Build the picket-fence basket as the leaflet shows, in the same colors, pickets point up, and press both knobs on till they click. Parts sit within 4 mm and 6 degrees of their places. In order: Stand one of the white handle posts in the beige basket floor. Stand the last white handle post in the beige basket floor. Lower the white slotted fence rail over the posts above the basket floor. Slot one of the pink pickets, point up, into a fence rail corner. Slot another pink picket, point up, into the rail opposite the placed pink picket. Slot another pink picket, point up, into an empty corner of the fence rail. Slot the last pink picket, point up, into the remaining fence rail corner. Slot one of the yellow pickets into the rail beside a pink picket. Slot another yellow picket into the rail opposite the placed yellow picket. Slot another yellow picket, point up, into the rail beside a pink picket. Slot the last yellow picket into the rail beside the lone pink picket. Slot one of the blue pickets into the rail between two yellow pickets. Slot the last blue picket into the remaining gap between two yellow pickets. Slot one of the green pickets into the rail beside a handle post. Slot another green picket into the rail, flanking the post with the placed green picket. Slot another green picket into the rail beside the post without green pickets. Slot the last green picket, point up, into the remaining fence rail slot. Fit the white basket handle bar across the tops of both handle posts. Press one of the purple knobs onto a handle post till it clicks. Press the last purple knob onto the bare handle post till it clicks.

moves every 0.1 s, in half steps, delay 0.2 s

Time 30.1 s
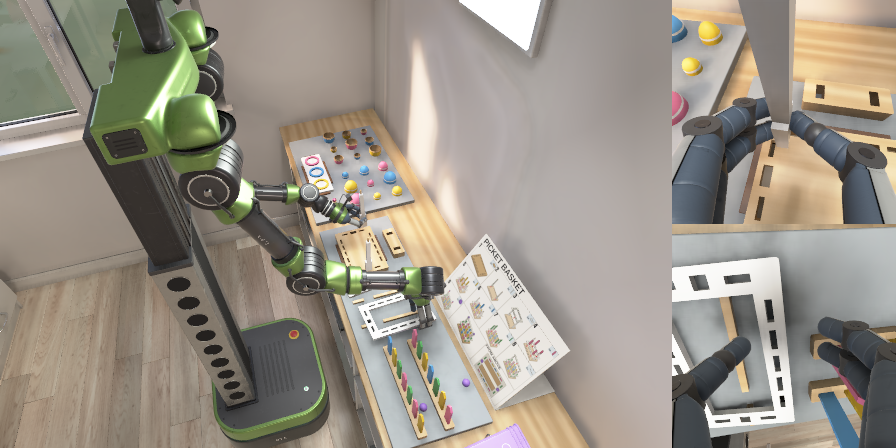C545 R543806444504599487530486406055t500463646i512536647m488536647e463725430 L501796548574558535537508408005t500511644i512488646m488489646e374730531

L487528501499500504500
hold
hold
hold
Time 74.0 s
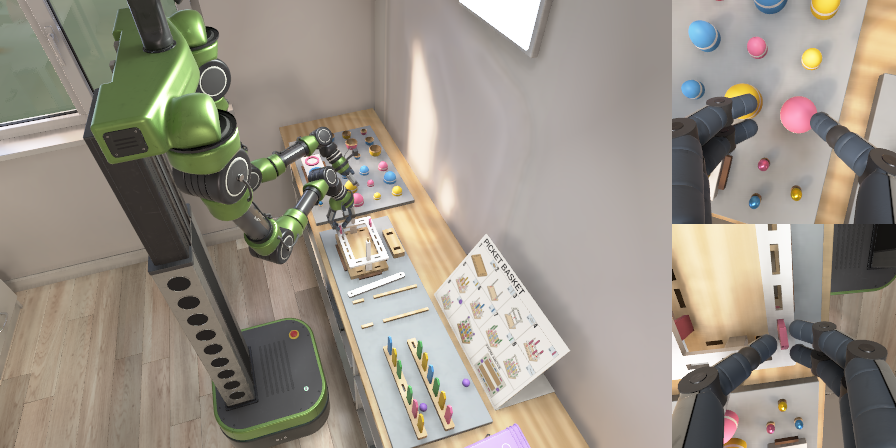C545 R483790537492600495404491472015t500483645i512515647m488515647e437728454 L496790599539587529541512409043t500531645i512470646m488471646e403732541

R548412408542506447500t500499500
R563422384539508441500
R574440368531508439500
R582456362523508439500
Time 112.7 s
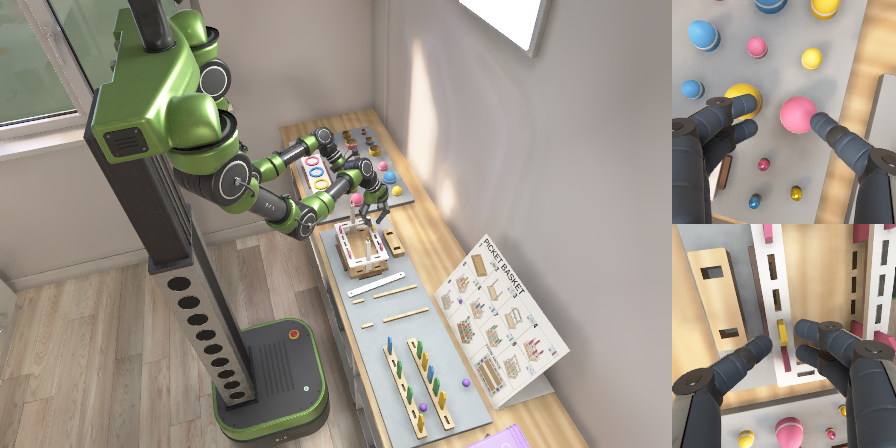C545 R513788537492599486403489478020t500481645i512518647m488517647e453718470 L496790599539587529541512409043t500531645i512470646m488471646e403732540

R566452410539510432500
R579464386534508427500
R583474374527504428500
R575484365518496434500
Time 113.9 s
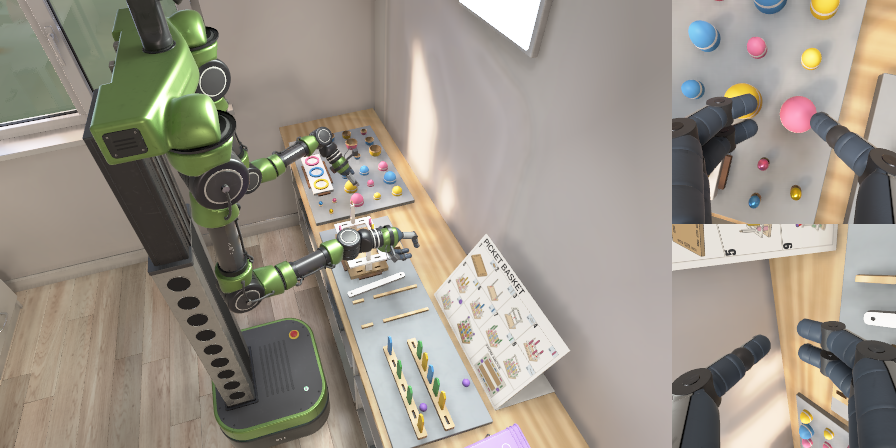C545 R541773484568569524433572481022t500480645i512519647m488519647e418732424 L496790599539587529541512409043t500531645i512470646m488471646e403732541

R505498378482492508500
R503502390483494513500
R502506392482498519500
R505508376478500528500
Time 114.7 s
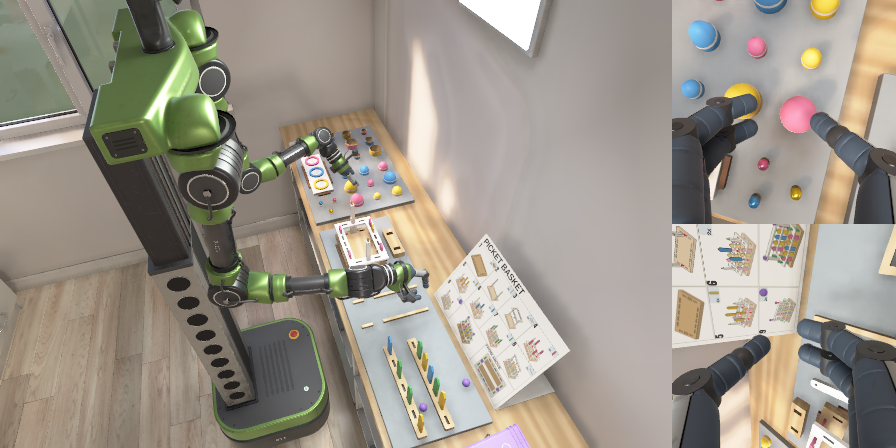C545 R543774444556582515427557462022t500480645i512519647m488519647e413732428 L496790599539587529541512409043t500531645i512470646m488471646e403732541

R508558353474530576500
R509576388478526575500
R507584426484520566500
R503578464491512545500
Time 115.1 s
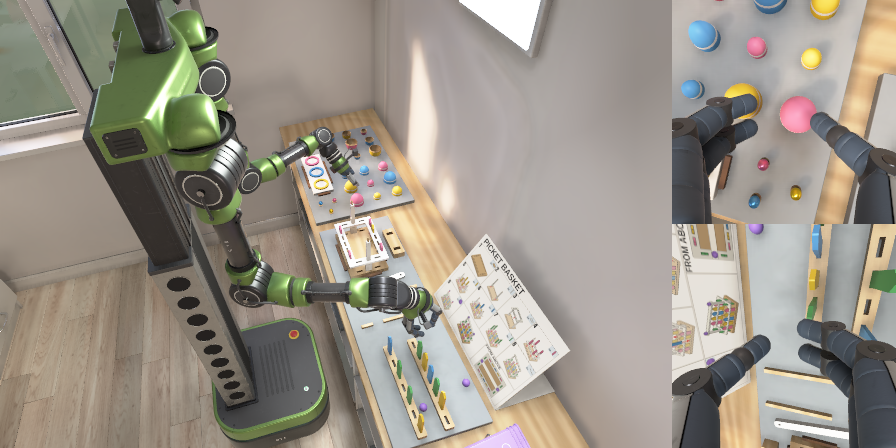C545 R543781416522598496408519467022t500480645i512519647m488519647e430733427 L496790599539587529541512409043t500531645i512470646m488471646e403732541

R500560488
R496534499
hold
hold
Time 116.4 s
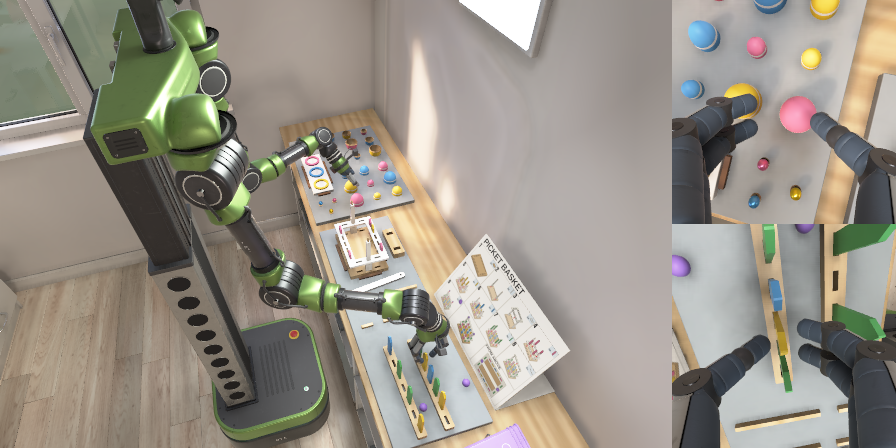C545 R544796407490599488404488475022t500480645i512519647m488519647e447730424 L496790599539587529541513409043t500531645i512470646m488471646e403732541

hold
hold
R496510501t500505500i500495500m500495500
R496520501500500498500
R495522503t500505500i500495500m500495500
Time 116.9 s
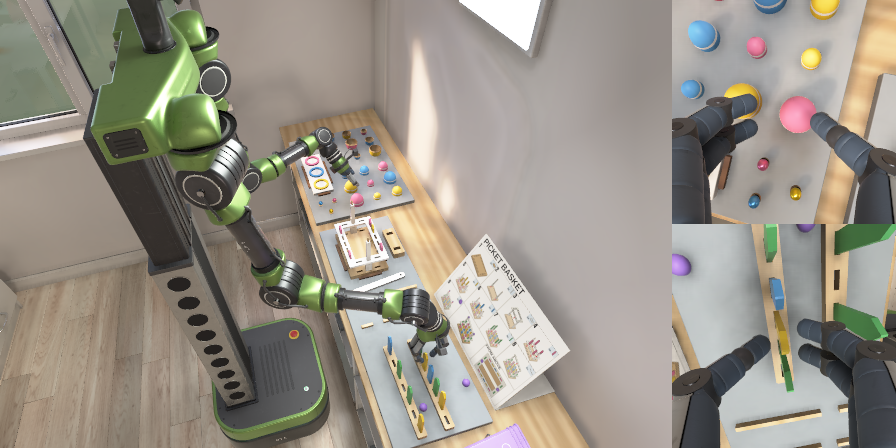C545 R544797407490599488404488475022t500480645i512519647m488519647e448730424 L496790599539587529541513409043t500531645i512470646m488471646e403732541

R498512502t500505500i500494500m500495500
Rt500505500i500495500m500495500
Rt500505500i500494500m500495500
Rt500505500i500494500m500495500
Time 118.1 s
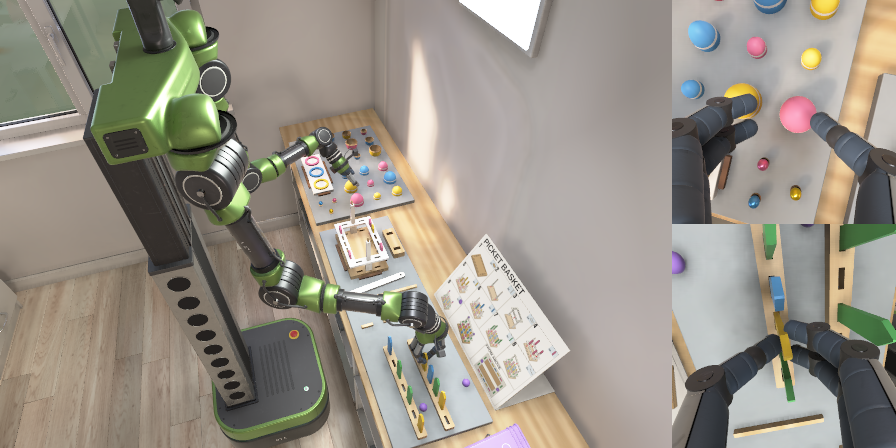C545 R544800407491599488404488475001t500491645i512509647m488509646e447730424 L496790599539587529541513409043t500531645i512470646m488471646e403732541

R498410502
R497392505502498490500
R495382513503494474500
R492384527505488454500
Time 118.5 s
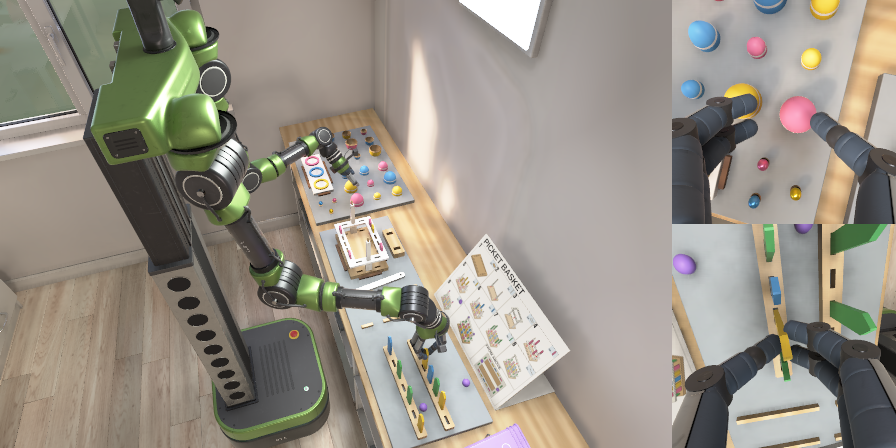C545 R544789408492599488404489475001t500491645i512508646m488509646e446730424 L496790599539587529541513409043t500531645i512470646m488471646e403732541

R493388543509484438500
R492402570513480429500
R492420598517476428500
R495450624522476433500
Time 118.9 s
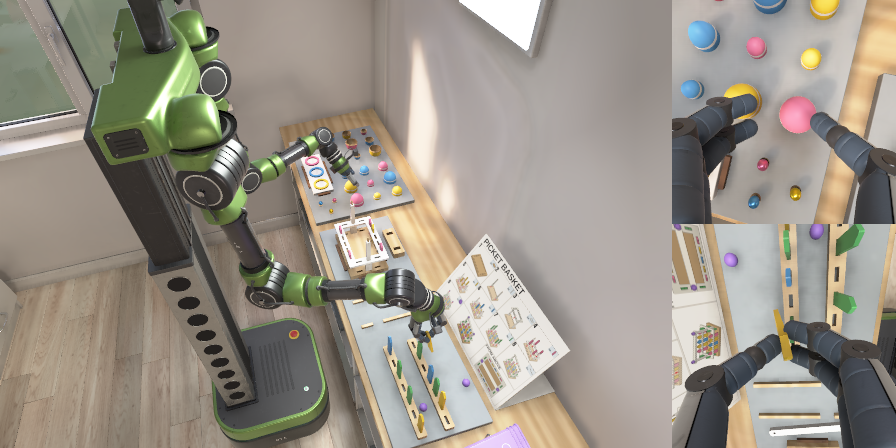C545 R544772411513599491405510470001t500491645i512508646m488509646e435732426 L496790599539587529541513409043t500531645i512470646m488471646e403732541

R498482638526478442500
R497508642529484451500
R491522641529490459500
R482524635528498465500
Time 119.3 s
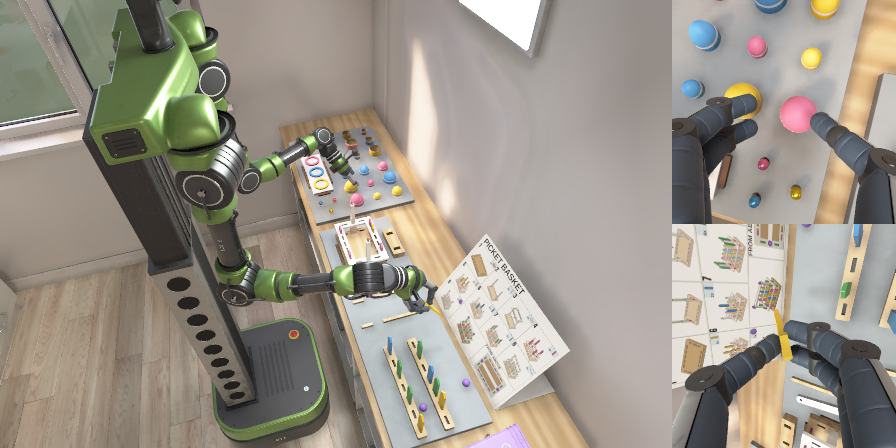C545 R544761433553585508423551461001t500491645i512508646m488509646e414732429 L496790599539587529541512409043t500531645i512470646m488471646e403732541

R471520631526502473500
R457516626525506479500
R442510623523508486500
R431502616520508492500
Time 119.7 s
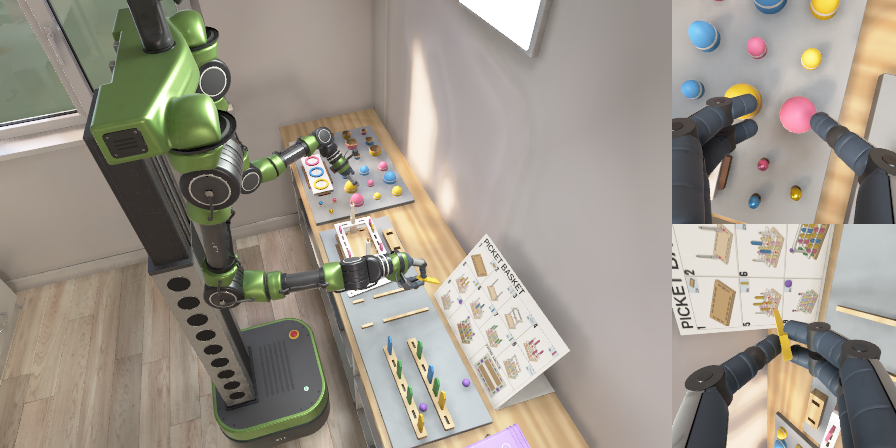C545 R542765456568570521436571469001t500491645i512508646m488509646e407731424 L496790599539587529541513409043t500531645i512470646m488471646e403732541

R423494606518508500500
R417486595515510507500
R408484589513510515500
R398482587510510522500
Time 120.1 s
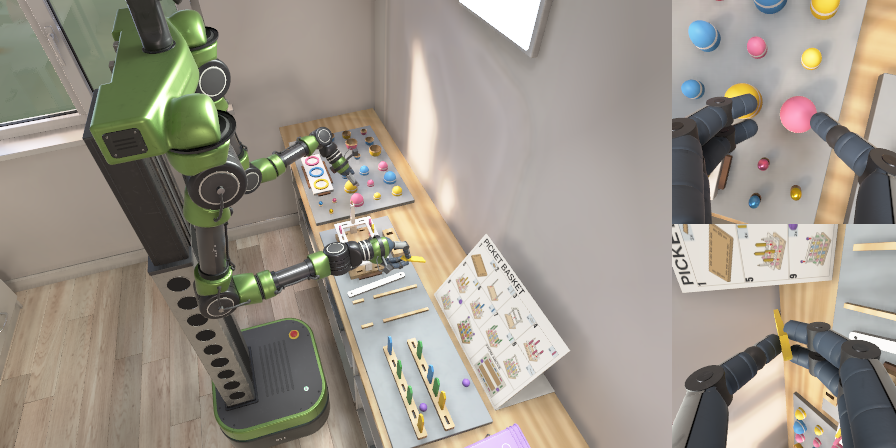C545 R532765474572565525439576480001t500491645i512508646m488509646e405730418 L496790599539587529541512409043t500531645i512470646m488471646e403732541

R393482590506508532500
R392484596502506539500
R394488605498504549500
R399494614492502556500
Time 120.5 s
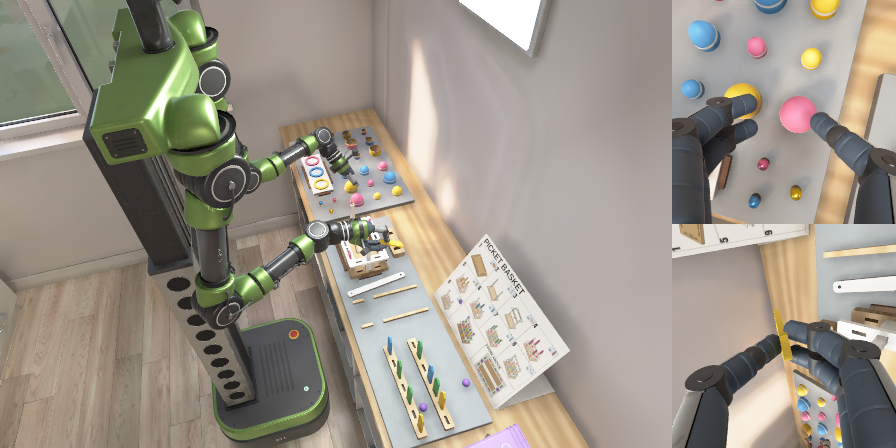C545 R516762489566571525430570489001t500491645i512508646m488509646e409729410 L496790599539587529541512409043t500531645i512470646m488471646e404732541

R404502625485498564500
R411514631475494570500
R424530627464490572500
R437544616459488571500
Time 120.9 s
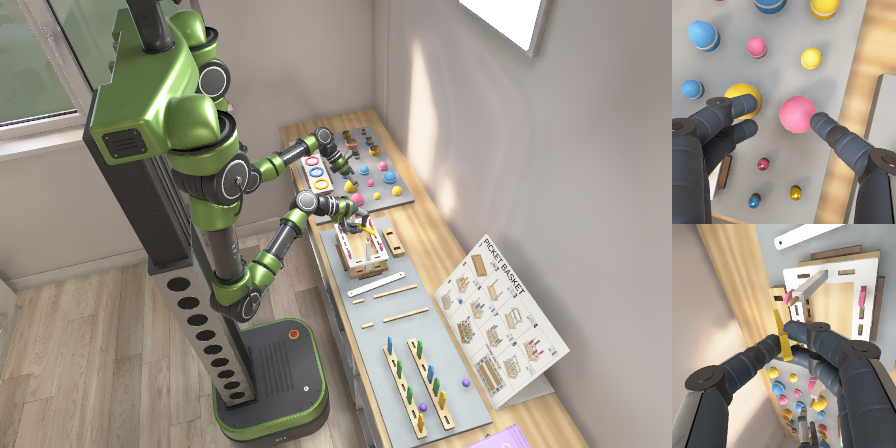C545 R499762507543588521412546488001t500491645i512508646m488509646e420732417 L496790599539587529541513409043t500531645i512470646m488471646e404732541

R457558587456490562500
R471566559459494551500t500509496i500492497m500491496
R486564530473496531500
R494552511
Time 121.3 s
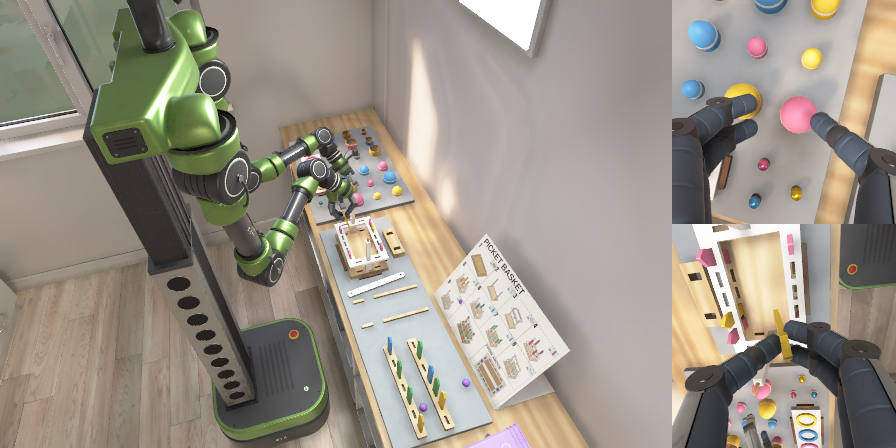C545 R486771528500600497403500477001t500491645i512508646m488509646e435730450 L496790599539588529541512409043t500531645i512470646m488471646e403732541

R496532499497500504500
hold
hold
R500500498
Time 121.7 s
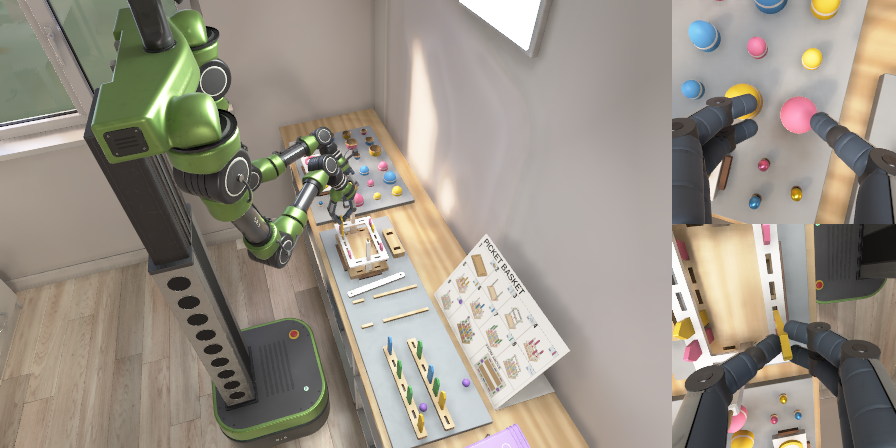C545 R484779531490599488404488476001t500491645i512509646m488509646e437728454 L496790599539587529541512409043t500531645i512470646m488471646e403732540

hold
hold
hold
hold
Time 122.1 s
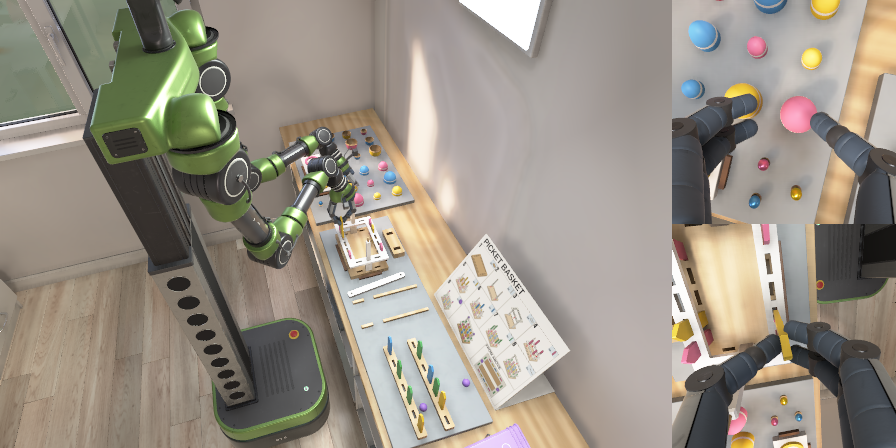C545 R484780531491599488404488476001t500491645i512509646m488509646e437728454 L496790599539587529541512409043t500531645i512470646m488471646e403732541

R499498496
R499498496
R499498496
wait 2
R499502496502504502500
R501508496502508502500
R501518496
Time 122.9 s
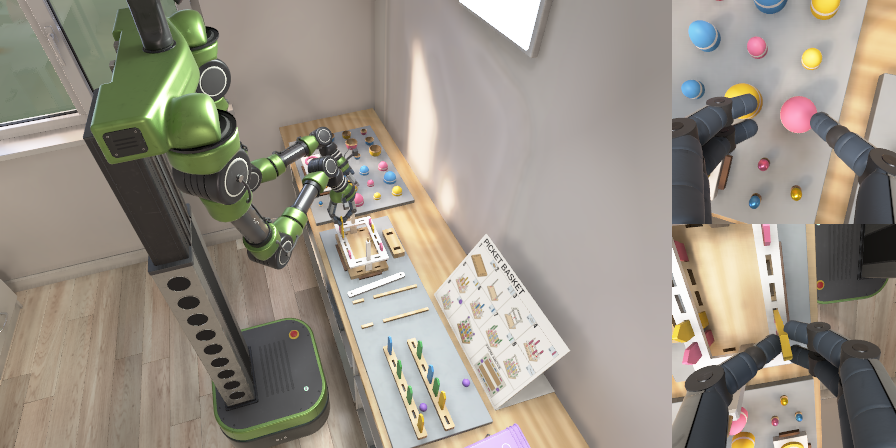C545 R484780530491599488404488476001t500491645i512509646m488509646e437728454 L496790599539587529541512409043t500531645i512470646m488471646e403732541

R501528496
R498546498
R498558498
R498560498
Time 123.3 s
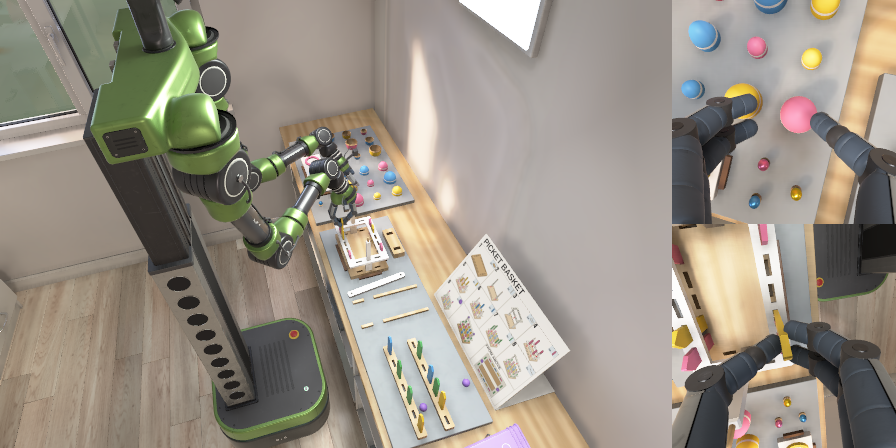C545 R485783530489599489403487480001t500491645i512509646m488509646e437728454 L496790599539587529541512409043t500531645i512470646m488471646e403732541

R498552498
R498542498
R498532498
R498526498
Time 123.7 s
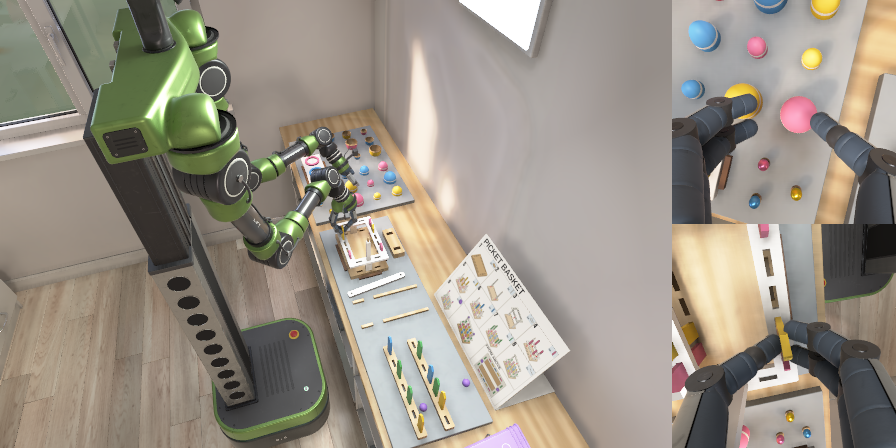C545 R485792530489599489403487480001t500491645i512509646m488509646e437728454 L496790599539587529541512409043t500531645i512470646m488471646e403732541

R498522498
R498516498
hold
hold
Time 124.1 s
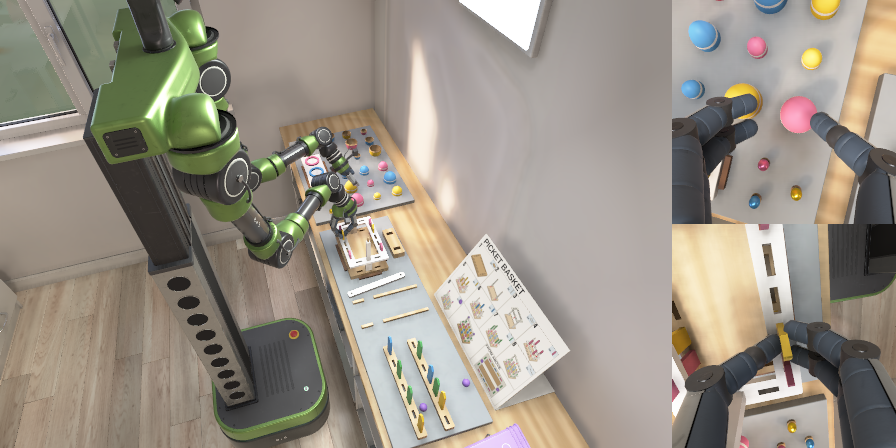C545 R485797530489599489403487480001t500491645i512509646m488509646e438728455 L496790599539587529541512409043t500531645i512470646m488471646e403732541

hold
Rt500507498i500494498m500493498
R498500498t500502499i500498499m500498499
R498502498t500499500i500501500m500501500
R498498498t500498500i500502500m500502500
R498476498t500497500i500503500m500503500
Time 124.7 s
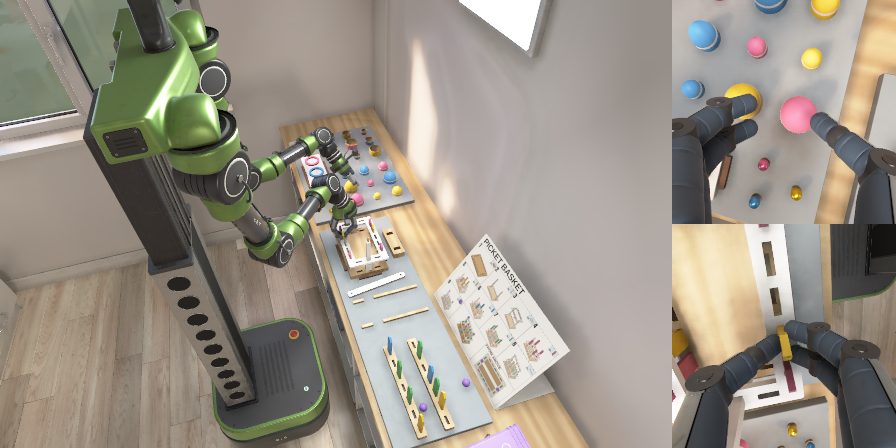C545 R485798530489599489403487480002t500490645i512509647m488509646e438728455 L496790599539587529541512409043t500531645i512470646m488471646e403732541

R499448496502500500500t500496500i500504500m500504500
R502420490507500495500t500492500i500508500m500507500
R506406481515500487500
R514404462527502471500m500505500
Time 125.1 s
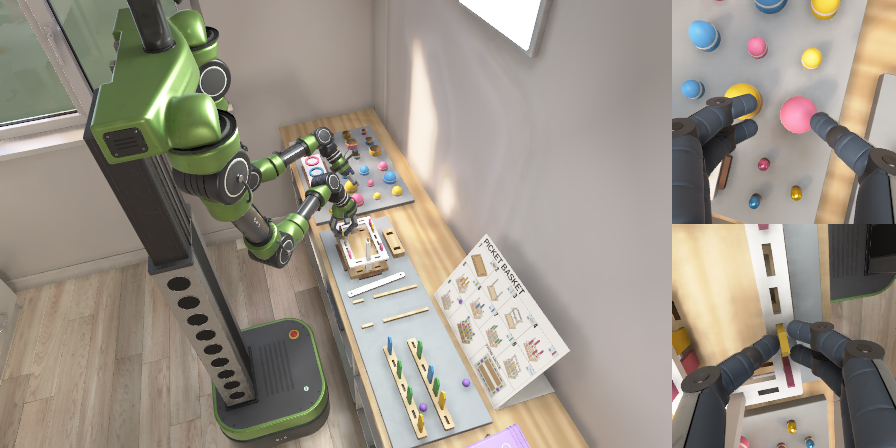C545 R485794530489599490403487480009t500486645i512513647m488513646e437729453 L496790599539587529541512409043t500531645i512470646m488471646e403732541

R525410438536504454500
R542420407539506443500
R556434381536506436500
R567452363528504434500
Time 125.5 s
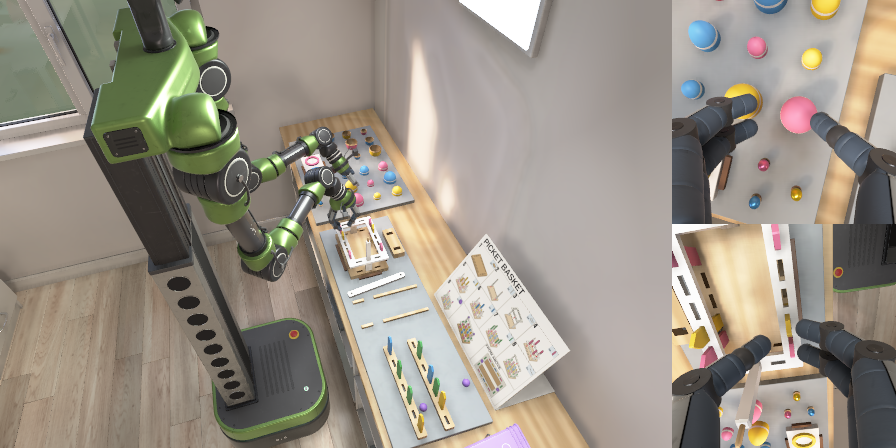C545 R487780526503600502402503480021t500480645i512518647m488518646e432731442 L496790599539588529541512409043t500531645i512470646m488471646e403732541

R575468356519504437500
R579480357510502441500
R581488358503502446500
R582494360496500450500
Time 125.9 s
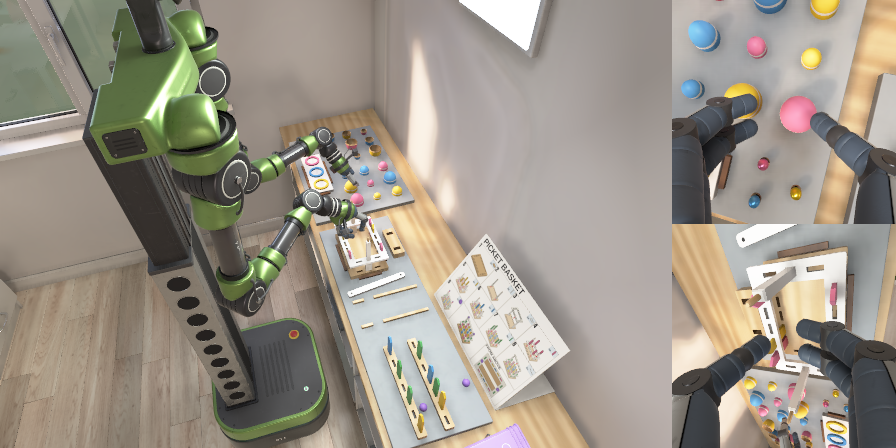C545 R499771505538591519410541487021t500480645i512519647m488519646e419732417 L496790599539587529541512409043t500531645i512470646m488471646e403732541

R582500362493500458500
R581506366489498465500
R580510372485498472500
R577516375481498482500
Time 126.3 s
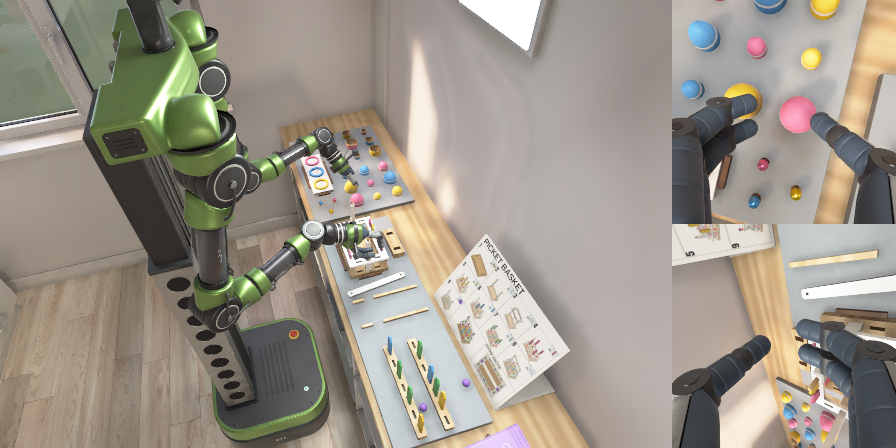C545 R515768479564574519427567487022t500480645i512519647m488519646e403728408 L496790599539587529541512409043t500531645i512470646m488471646e404732541

R575516377480500490500
R569518375480500498500
R563516372479500504500
R556518369477500512500
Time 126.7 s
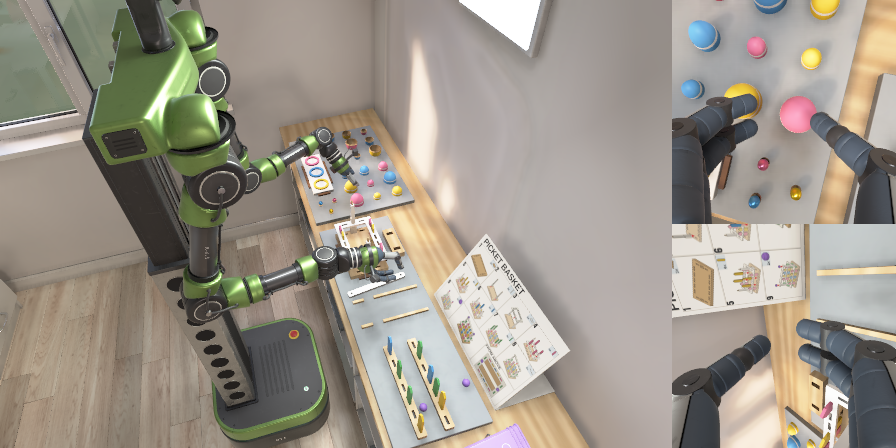C545 R529771458571569512434572479022t500480645i512519647m488519646e398728419 L496790599539587529541512409043t500531645i512470646m488471646e404732541

R551518364476500517500
R546520356476502528500
R542520349475504534500
R539518343475508542500
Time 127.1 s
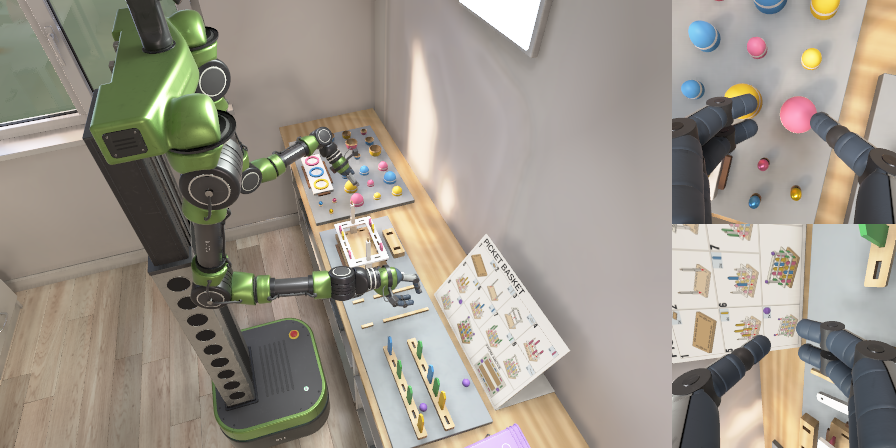C545 R538773439568573505431566471022t500480645i512519647m488519646e403730427 L496790599539587529541512409043t500531645i512470646m488471646e403732541

R536520340476510548500
R534522339477514552500
R533524341480516557500
R533534352483520564500
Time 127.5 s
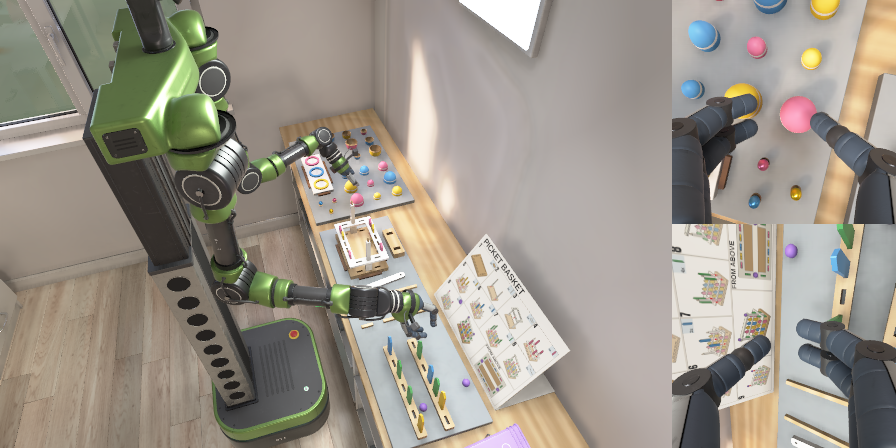C545 R545777414550586492418545465022t500480645i512519647m488519646e418732430 L496790599539587529541512409043t500531645i512470646m488471646e403732541

R531542361488520567500
R524552393491518562500
R516560426496512548500
R508562463498506530500
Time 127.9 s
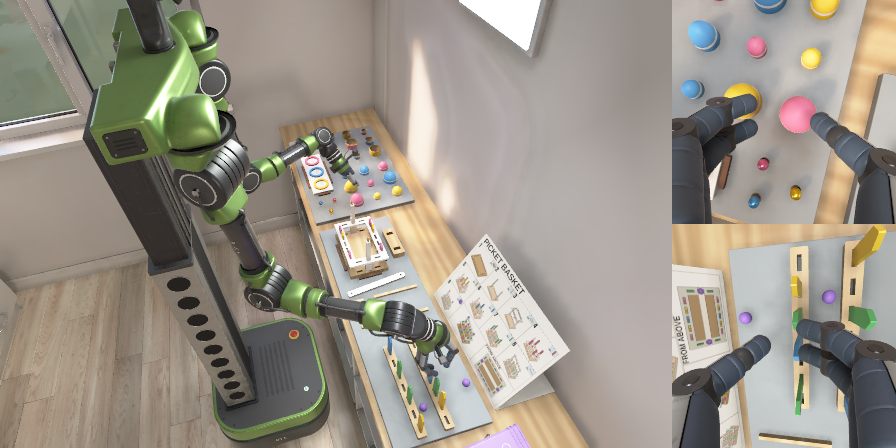C545 R550785385511597479404505472022t500480645i512519647m488519646e448729419 L496790599539587529541512409043t500531645i512470646m488471646e403732541

R501556484
R498536498
R498518502500500500500
R498504502
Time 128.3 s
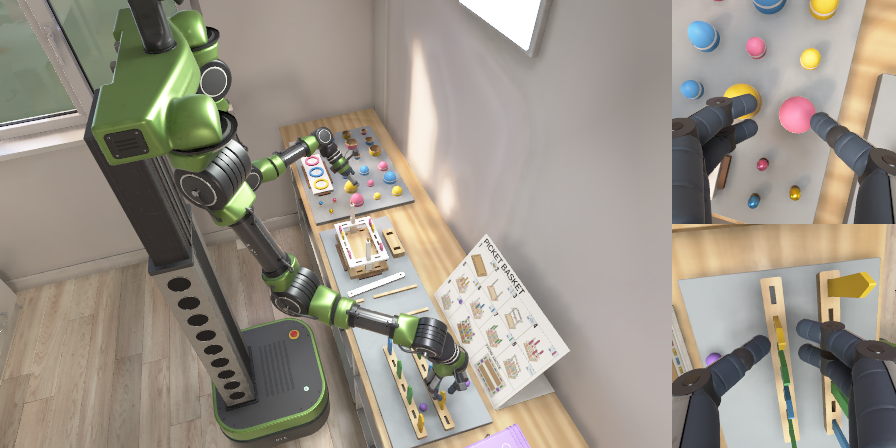C545 R551794378493597478404488476022t500480645i512519647m488519646e458726416 L496790599539587529541513409043t500531645i512470646m488471646e403732540

hold
hold
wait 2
R497498504
hold
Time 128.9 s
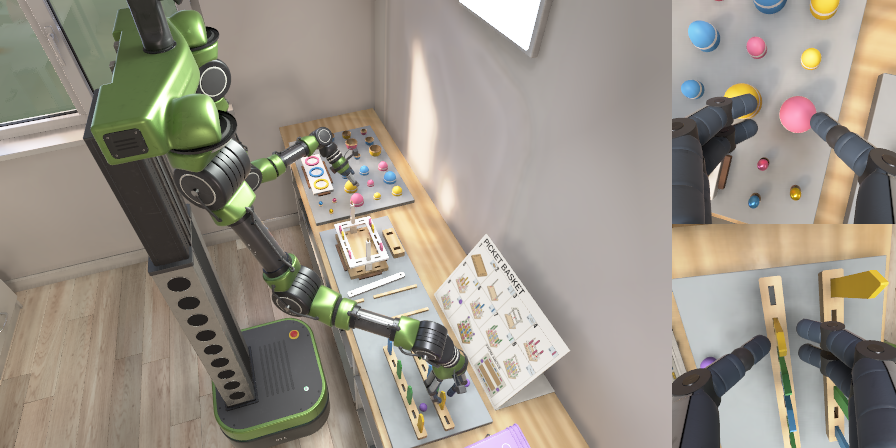C545 R551796378493597478404488476022t500480645i512519647m488519646e458726416 L496790599539587529541513409043t500531645i512470646m488471646e403732541

R497498504
hold
hold
R500510502t500504500i500495500m500495500
R500520502
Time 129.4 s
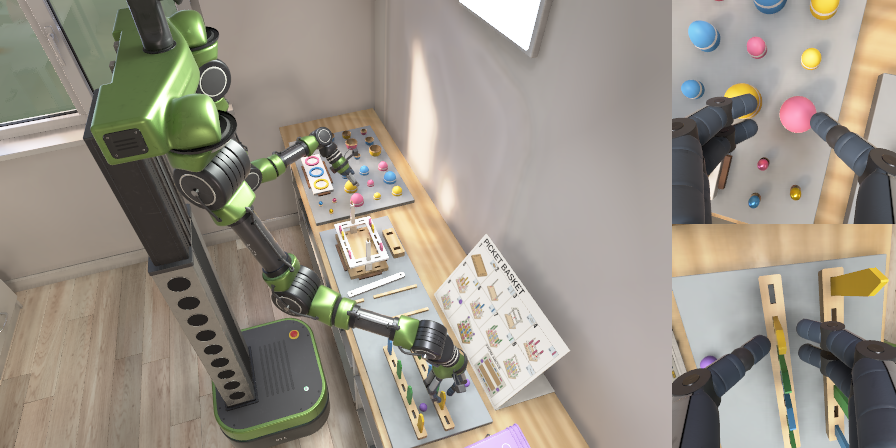C545 R551796378493597478404488476022t500480645i512519647m488519646e458726416 L496790599539587529541513409043t500531645i512470646m488471646e403732541

R500520502t500504500i500495500
Rt500504500i500495500m500495500
Rt500504500i500495500m500495500
Rt500504500i500495500m500495500
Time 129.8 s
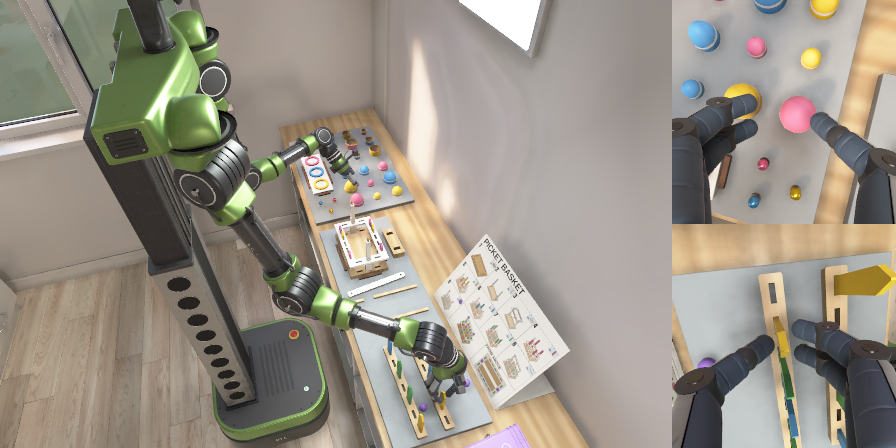C545 R551799379493597478404488476014t500484645i512514647m488515647e459726416 L496790599539587529541513409043t500531645i512470646m488471646e403732541

Rt500504500i500494500m500495500
Rt500504500i500494500m500495500
Rt500499500i500497500m500495500
Rt500503499i500498499m500498499
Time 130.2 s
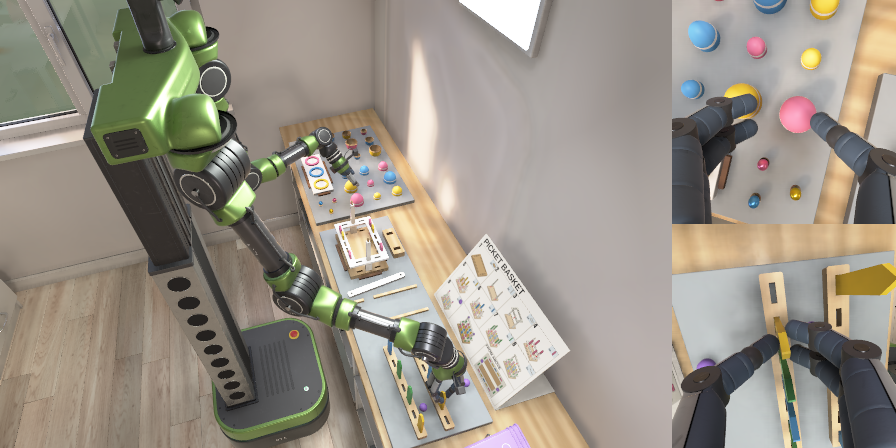C545 R551799379493597478404488476004t500488645i512509647m488510647e459726416 L496790599539587529541513409043t500531645i512470646m488471646e403732541

Rt500507497i500495497m500496497
Rt500512495i500493496m500494497
R498486500i500492496m500493497
R498464500m500492497
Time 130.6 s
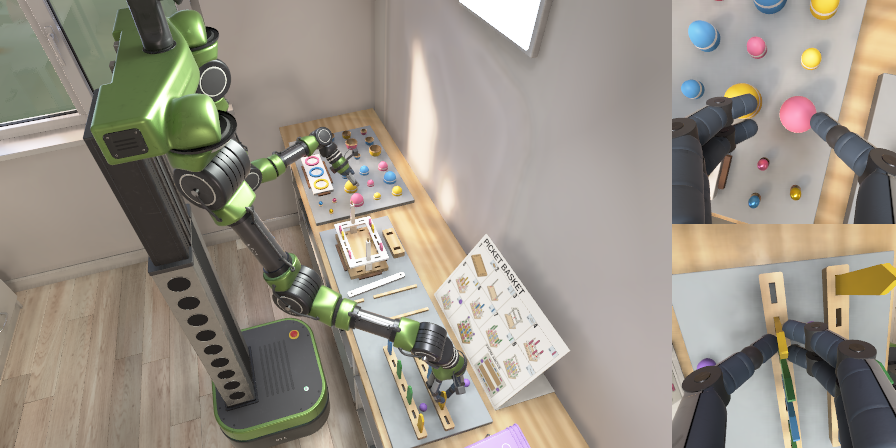C545 R551799379493597478404488476002t500489645i512507647m488508646e459726416 L496790599539587529541513409043t500531645i512470646m488471646e403732541

R498434502
R497408504
R498392510500498492500
R496386518499496475500
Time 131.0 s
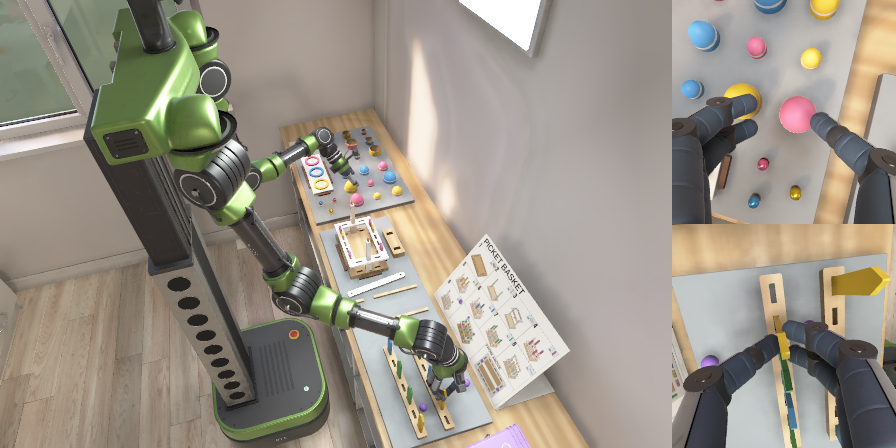C545 R551793379493597478404488476001t500489645i512507646m488508647e457726416 L496790599539587529541513409043t500531645i512470646m488471646e403732541

R495390534497490456500
R493394552497486438500
R492402578499480428500
R492414605503478425500
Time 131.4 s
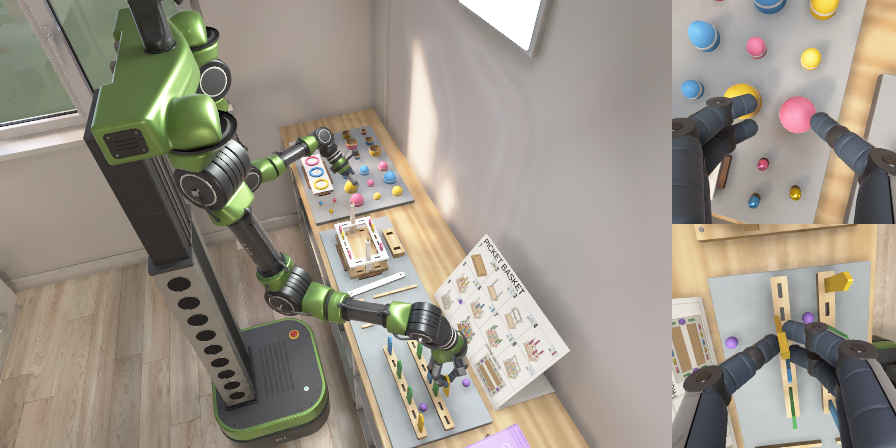C545 R552775382509597477404503473001t500489645i512507646m488508646e446730420 L496790599539587529541513409043t500531645i512470646m488471646e403732541

R496432628509478428500
R500454645512480433500
R501474653517484440500
R500486655519488447500
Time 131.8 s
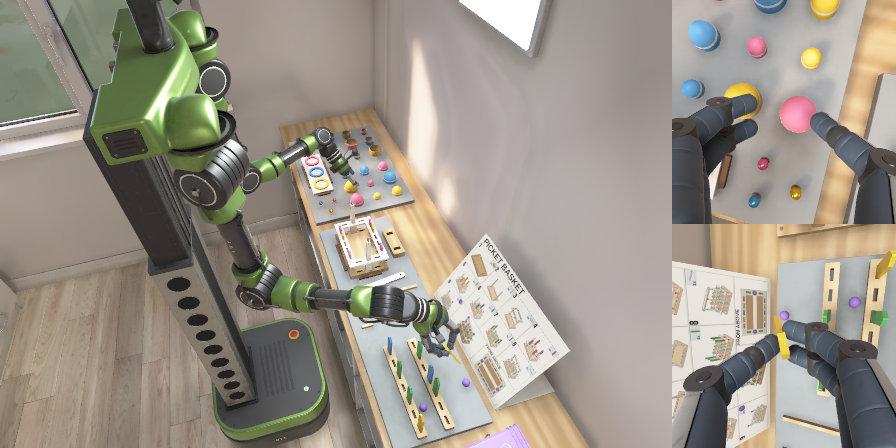C545 R552761397546587481414537464001t500489645i512507646m488508646e430733426 L496790599539587529541513409043t500531645i512470646m488471646e403732541

R496492648522494455500
R492496635522498464500
R490496625522502472500
R486500626522504482500
